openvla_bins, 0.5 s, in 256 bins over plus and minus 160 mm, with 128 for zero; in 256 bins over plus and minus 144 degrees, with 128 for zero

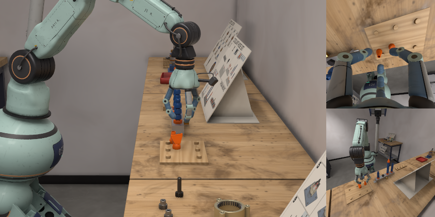R 63 21 1683, -1 96 26, -71 18 -68, 47, tips 0 -31 146, 27 16 146, -28 16 147. Base. Camera 1410, 0 -97 -25

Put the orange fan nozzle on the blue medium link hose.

112 153 106 128 129 128 85 128 128 128 128 128 128 128 128 128 128 128 128
